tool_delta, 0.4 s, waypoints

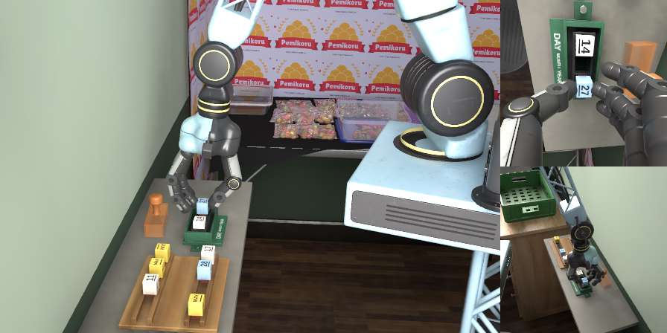R -82 539 1138, -11 99 2, -99 -11 6, 16, tips 0 -20 176, 30 31 178, 0 19 179, -30 31 178. Camera 599, 1 38 92, 100 -2 0

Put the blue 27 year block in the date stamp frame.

R500498507500500499486t500512496i500500500m500485494r500500500
